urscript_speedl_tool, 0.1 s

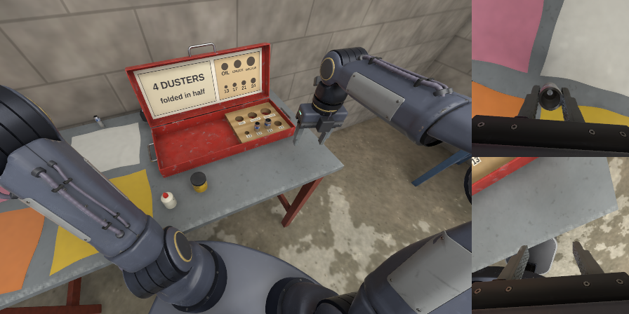R 222 410 381, 0 100 0, 100 0 5, 69. L -607 500 317, -16 95 26, 86 0 51, 32. Base. Camera 591, 0 79 61, 100 0 0

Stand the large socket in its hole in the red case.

speedl(in_tool([0.000, 0.000, 0.000, 0.00, 0.00, 0.00]), a=5) # right
rq_move(96) # right
speedl(in_tool([0.001, 0.157, -0.121, -0.07, 0.00, 0.24]), a=5) # left
rq_move(255) # left
set_base([0.000, 0.000, 0.00])
